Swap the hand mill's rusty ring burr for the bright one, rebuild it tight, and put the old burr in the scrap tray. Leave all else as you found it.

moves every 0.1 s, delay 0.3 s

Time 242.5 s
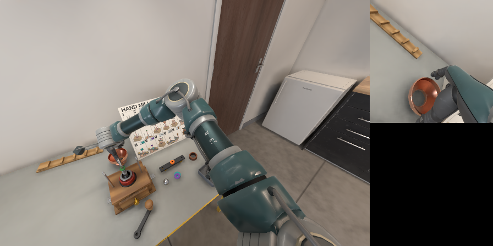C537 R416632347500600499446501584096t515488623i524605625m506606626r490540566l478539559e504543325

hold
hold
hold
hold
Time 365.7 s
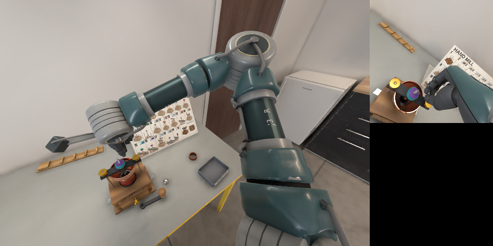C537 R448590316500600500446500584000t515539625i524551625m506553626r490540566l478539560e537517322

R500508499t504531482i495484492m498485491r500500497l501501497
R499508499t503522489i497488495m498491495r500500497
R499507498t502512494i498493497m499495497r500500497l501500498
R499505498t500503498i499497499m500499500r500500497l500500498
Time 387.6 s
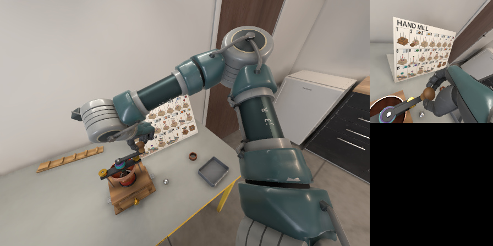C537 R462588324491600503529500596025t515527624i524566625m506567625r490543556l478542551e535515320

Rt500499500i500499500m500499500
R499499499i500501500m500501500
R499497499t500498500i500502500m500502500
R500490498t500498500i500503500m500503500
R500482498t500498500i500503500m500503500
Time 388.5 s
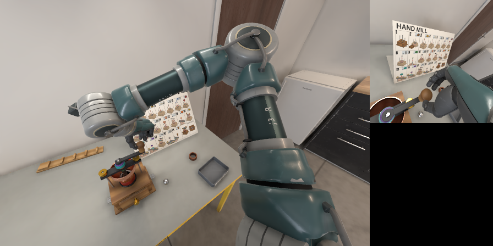C537 R462583324491600503529500596032t515523624i524570625m506570626r490543556l478542551e536514320

Rl500500502
Rr500500502
Rr500500502l501500502
R496498497500495500500t500505500i500495500m500494500r500500503l501499503
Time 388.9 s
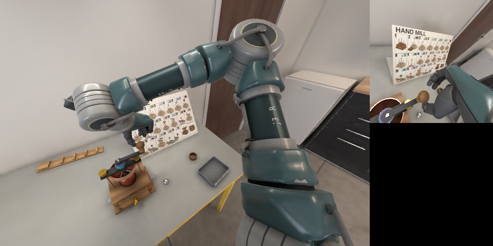C537 R462580324491600503529500596037t515521624i524573626m506573626r490540562l478540556e537513319

R490496494500484498500
R484495490500473497500t500505500i500494500m500494500e505500499
R480496487500466496500t500505500i500494500m500494500
R480499488500466496500t500504500i500494500m500494500
R483505490500472497500t500504500i500494500m500494500
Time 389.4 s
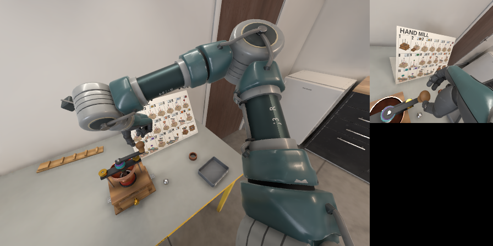C537 R460579323491600502521500598030t515524624i524569626m506569626r490540565l479539559e537513319

R487510492501478498500t500504500i500494500m500494500
R491513493501483498500t500504500i500494500m500494500
R493514493501487499500t500505500i500494500m500494500
R493515494500489499500t500505500i500494500m500494500
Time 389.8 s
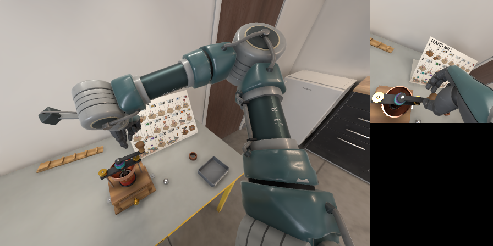C537 R453579319496600499477500597018t515529624i524562626m506562626r490540566l479539559e539514320

R494515495500490499500t500505500i500494500m500494500
R495515496500491499500t500505500m500496499
R496515496501493500500t500505500
R497515497501496500500t500505500
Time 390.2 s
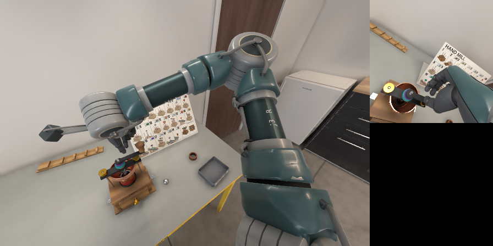C537 R450585317499600499457500590005t515534625i524555626m506554626r490540566l479539559e538518322

R498514498t500506498i499496499m500498499
R499511499t502523490i496488495m499489494r500500498l500501498e498503502
R500509499t505537479i494481490m498482489r500500497l501500497e498502501
R500507498500500500500t505534480i494481490m499483489l501500497
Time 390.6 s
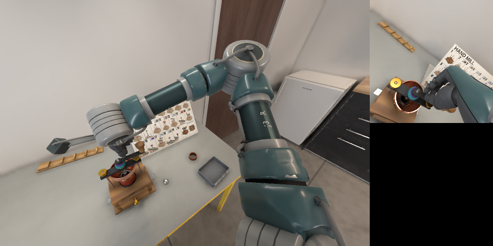C537 R448591316500600500448500585000t515540625i524551626m506550625r490540566l479539559e537521324

R500510499t504528485i496484493m500489493r500500497l501500497
R500513498t504528485i496486493r500500497
R500515498t504529484i495486493l500501498
R501515499t505526486i497486493r500501498
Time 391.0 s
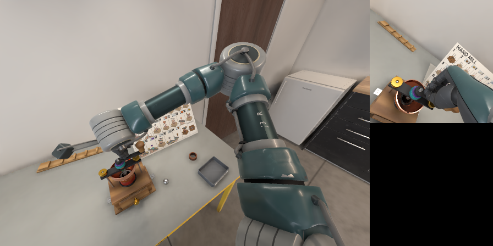C537 R448594317499600500448499585000t515545623i523548625m505546623r490540563l479539557e536522324

Ri497485492
R501516498t505528484m499488492r499501499
Rt506532481i496483491m498486491r499501499l500501499
Rt506532480i496483491m499485490
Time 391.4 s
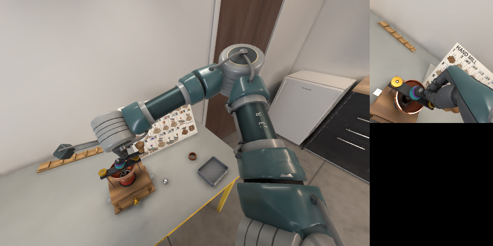C537 R447595317498600501448498585000t515545623i523548625m506547624r491540560l479540554e535523325

Rt506532480m499485490r500501499
R501513495
R501502495t504520489i498494496m500495495r500500501l501499501
R502488496t502494499i501511501m501513500r500498503l501498503
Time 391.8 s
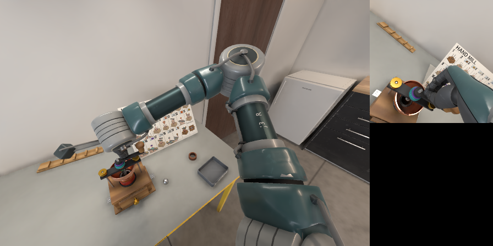C537 R447595317498600501448498585000t515547622i523547624m506547624r490542559l479541553e535523325

R504471497499501499500t500475502i501523501m501521501r500499503l500499503
R510458498500504500500t499473504i500521501m500523503
R526461498500511500500i499516500m500516502r500500502l500500502e525481488
R540472499500516499500t500491501i499506500r500500502
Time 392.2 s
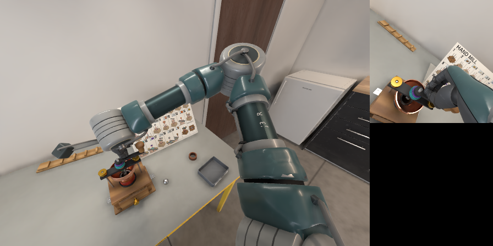C537 R448594316499600500448500585000t515548622i524550625m506548623r490542559l479540554e536522324

R550487501500521499500r500500502l500500502
R551502501500522500500r500500502l500500502
R543521500500519500500r500500502
R532536500500514499500e513513505
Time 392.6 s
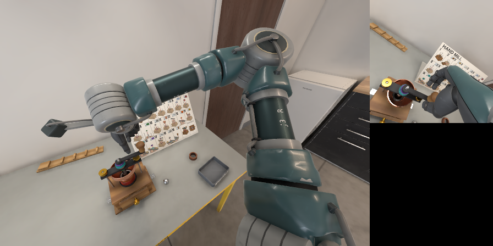C537 R457579316500600500459500591036t515522625i524573625m506573625r490541563l479539557e546515320

R520549499499509499500e500516509
R511553499500505499500
R507555498500503499500
R506555498500502500500
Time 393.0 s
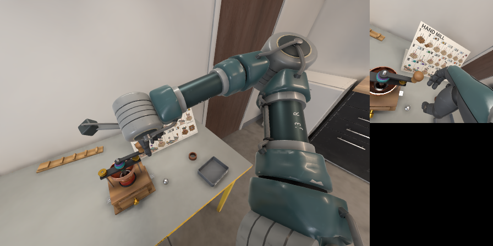C537 R474585317499600500484500599038t515520625i523573626m506573625r490541565l478539559e555518319

R506555498500503500500
R506554499
R505551499501502500500e488540513
R505546499501502500500e492539511
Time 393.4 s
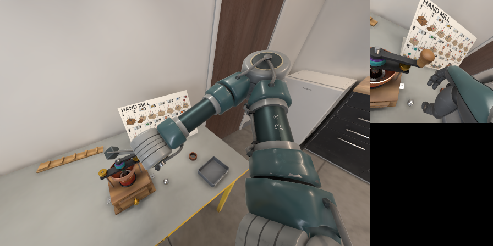C537 R479607317500600499490501599038t515520625i523573626m506573625r490541566l478539559e551527325

R505536498500502500500
R503525499500502500500
R501513499
hold
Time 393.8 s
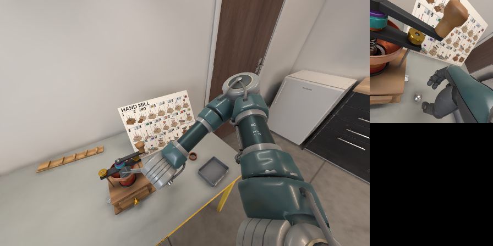C537 R481628317500600499493501600038t515520625i523573626m506573625r490541566l478539559e545542330

hold
hold
hold
R499507500e503512501
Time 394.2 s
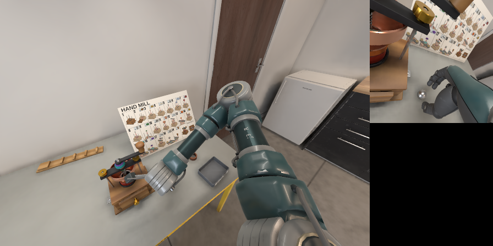C537 R482635317500600499495501600038t515520625i523573626m506573625r490541566l478539559e543547332

R498515502e504522502
R498519503e503523502
R499517502e499514501
R499515500
R499513499
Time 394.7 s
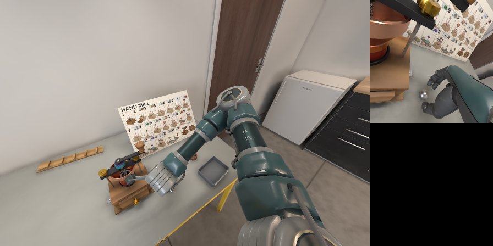C537 R482638317500600499495501600038t515520625i523573626m506573625r490541566l478539559e544551332

R500508498
hold
hold
hold
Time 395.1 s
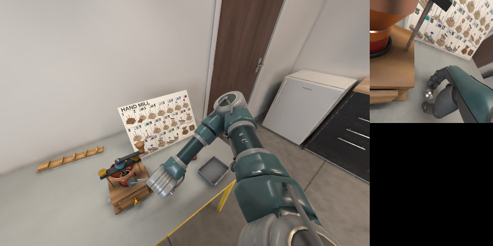C537 R481644318500600499495501600038t515520625i523573626m506573625r490541566l478539559e543555332

Rt500506500i500494500m500495500
Rt500511500i500488500m500489500
Rt500507500i500493500m500494500
Rt500509498i500496499m500497499r500500499
Rt501516496i499494498m500494498r500500497l501500497
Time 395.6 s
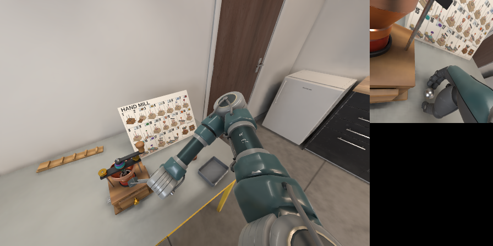C537 R481644318500600499495501600036t515521625i523572626m506572625r490541566l478539559e543556333

Rt501519494i499492497m500492497
Rt501516496i499492498r500500497
Rr500500497l501500498
R500493499l501500498
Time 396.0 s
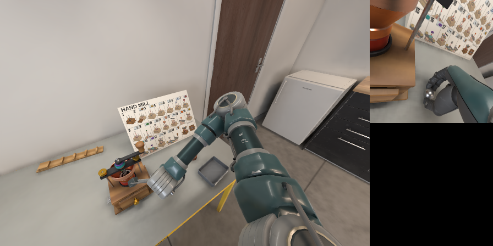C537 R481644318500600499495501600018t515530624i523563625m506564625r490541564l479539558e543556333

R500481499r500500497l500500498
R499466497500498500500m499492497l500500498
R499455493500496500500r500501497l500500498
R499447491501494500500
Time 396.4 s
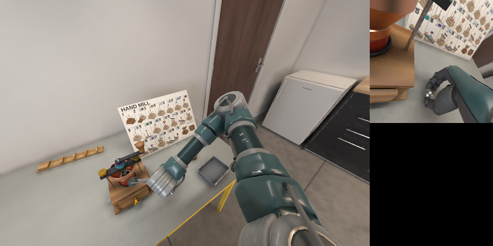C537 R481643318500600499495501600017t515531624i524563625m506564625r490541561l479539555e543555332

R500444489501493500500l500501498
R499443489500493500500r499501498e520466489
R499443489499493500500e521467487
R497442489499492500500e520469485
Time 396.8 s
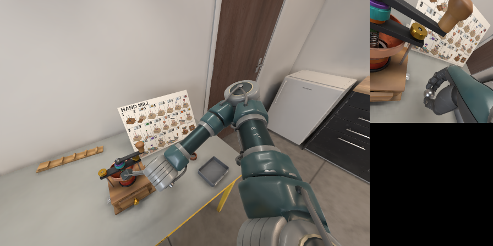C537 R481624316500600500489500599017t515531624i524563625m506564625r490541558l479540553e548546331

R497442489500491500500r500501499l500501499e519473484
R492444489500487500500e519477485
R485447489500479500500
R471457493500469500500
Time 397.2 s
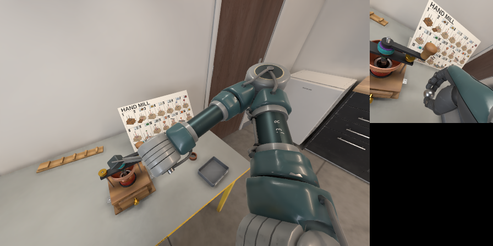C537 R480602312500600499478501598017t515531624i524563625m506564625r490542556l478541551e556533326

R457473498500459500500
R447491503500453500500e491512508
R444504507501451500500e483516512
R447511507501454500500e478519514
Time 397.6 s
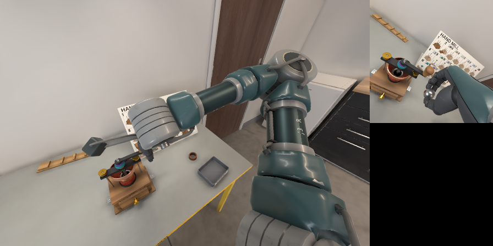C537 R472582309500600499447501585017t515531624i524563625m506564625r490543556l478542550e561525321

R454513506501460501500e475519513
R465514504500470501500e479517510
R479515502500481501500e486514507
R490514500500491501500
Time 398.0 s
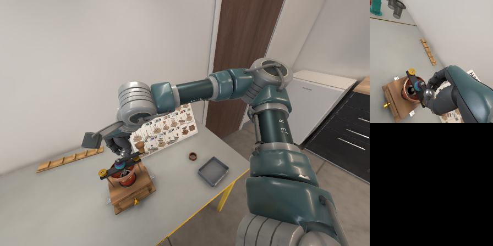C537 R453583311501600499409501542017t515531624i524563625m506564625r490543556l478542550e555530325

R497508499
hold
R500501498500500500500
hold
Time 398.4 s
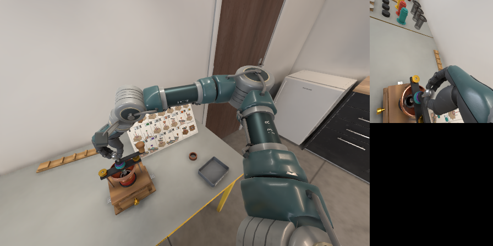C537 R444588313500600499401500512017t515531624i524563625m506564625r490543556l478542550e548535328

hold
R500502499
R500505498
R500508498t500514495
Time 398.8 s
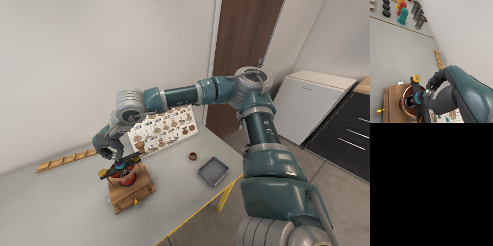C537 R443589313500600499401500512017t515531624i524563625m506564625r490543556l478542550e548536328

R499507498500501500500
R499505498500509500500
R499503498500518500500
R500501498500528500500
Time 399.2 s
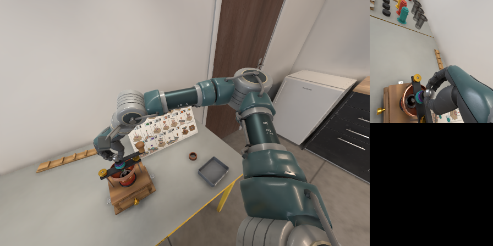C537 R443591312500600499401500512017t515531624i524563625m506564625r490543556l478542550e548536329

R499500499500533500500
R499499499501524500500
hold
R500499499500502500500
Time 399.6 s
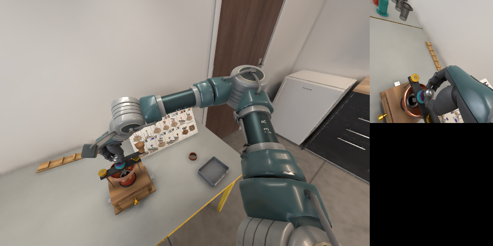C537 R443593312500600499408500540017t514531624i524562625m506564625r490543556l478542550e546535328

hold
hold
Rt501507498i499497499m500496499
R500499502t500501500i500500501m500499500
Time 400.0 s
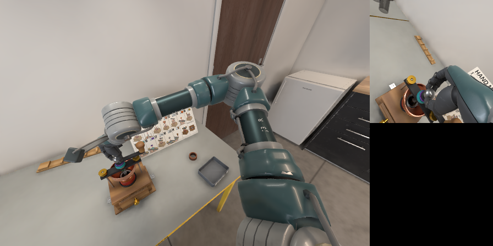C537 R443593312500600499415500553017t514531624i524562625m506564625r490543556l478542550e542532328

R500499513t500499500i500501500m500501500e505500499
R498499520t500499500i500502500m500502500
R488500501t499500499i500502499m500504500
R481500474i500503500
R492500463t502499500
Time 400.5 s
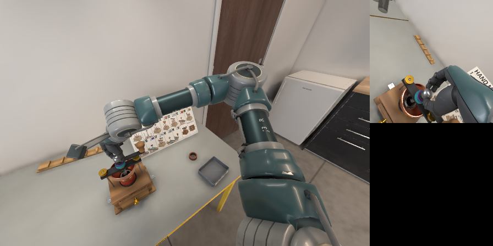C537 R443592316500600499415500553022t515527624i524563625m506564625r490543556l478542550e543532328

R510499473t509506500
R525500504i500502500r500499502l500499501
R527500528t501501500i500502500l501497503e539508500
R510501534t500499500i500502500r500498506l501498505
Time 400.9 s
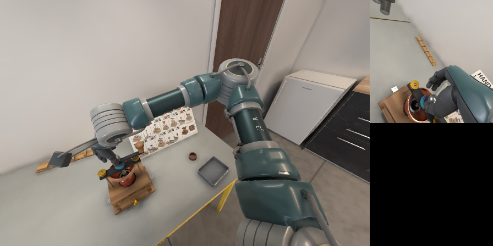C537 R440592308500600499415500553027t513524624i524566625m506568625r490543556l478542550e537531328

R489501521m500496499
R473500492
R472500468m501500500r500500502l500500503
R492499464r500500502
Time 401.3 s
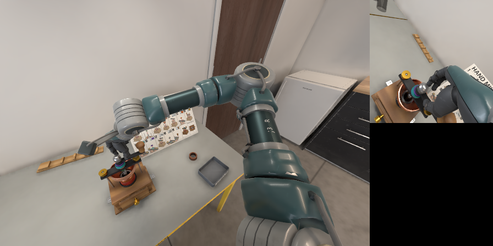C537 R447592316499600499415500553029t514526624i524571626m506569625r490541558l479539553e547533328

R512499475t509508500m500501500r500500502
R527500506t503504500r500500502l501500502e531502499
R527500529t501501500r500500502
R509501534
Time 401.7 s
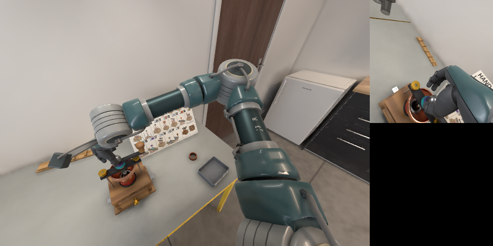C537 R440593308500600500415500553030t513523624i524568625m507568625r490540563l478539558e537531328

R488501521m500495499
R472500492m500499500
R472500469
R492499464r500500501
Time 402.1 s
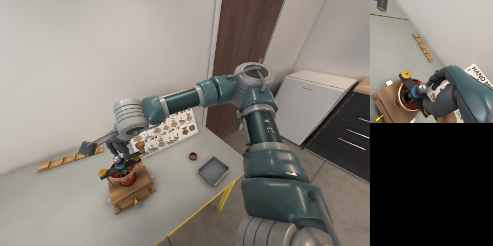C537 R446593317499600499415500553029t515525624i524570625m506569625r490540565l479539559e547533327

R512499475t508508500
R527500505e531502499
R527500529t500501500
R509501535
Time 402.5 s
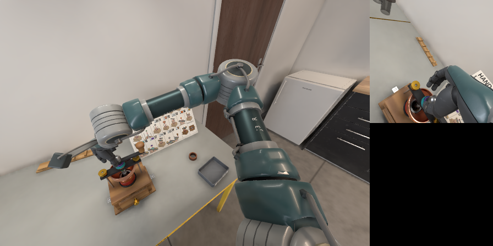C537 R440593308500600500415500553030t514523624i524568625m506569625r490540566l479539559e537531328

R489501522m500495499
R473500492t500499500m500499500
R472499468
R492499463
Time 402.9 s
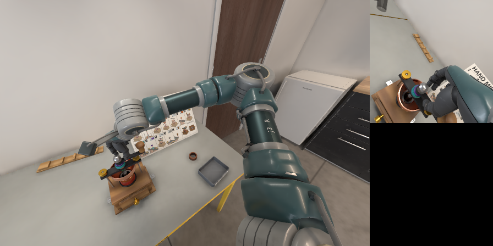C537 R446593317499600499415500553029t515525624i524570625m506569625r490540566l479539559e547533328

R512499476t508508500
R527500506t502504500e531502499
R527500529t500501500
R509501534
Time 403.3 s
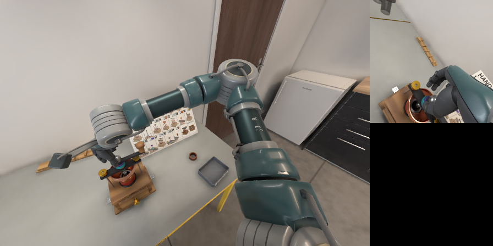C537 R440593308500600500415500553031t514523624i524568625m506569625r490540566l479539559e537531328

R488501521m499495499
R472500492m500499500
R472499468
R492499464
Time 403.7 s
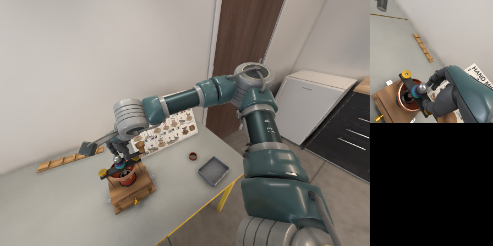C537 R446593317499600499415500553029t515525624i524570625m506569625r490540566l479539559e547533328

R512499476t508508500e507495498
R528500506
R527500529t501501500
R509501534
